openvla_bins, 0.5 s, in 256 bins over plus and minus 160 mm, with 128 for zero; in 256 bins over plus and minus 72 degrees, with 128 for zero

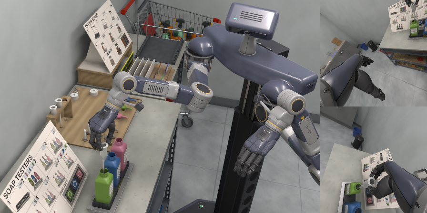R -202 134 1489, -7 81 58, -68 39 -63, 26, tips 15 26 124, 25 66 125, 6 68 124, -10 43 56, -22 41 51. L 293 182 1357, -6 82 57, 80 -31 52, 96, tips 15 12 123, 21 -106 124, 4 -106 125, -13 -107 122, -28 -104 102. Base. Camera 1286, 6 -82 -57

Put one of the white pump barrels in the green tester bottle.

124 174 160 128 128 128 29 128 128 128 128 128 128 128 128 128 128 128 128 128 128 128 128 128 128 128 128 128 255 128 128 128 128 128 128 128 128 128 128 128 128 128 128 128 128 128 128
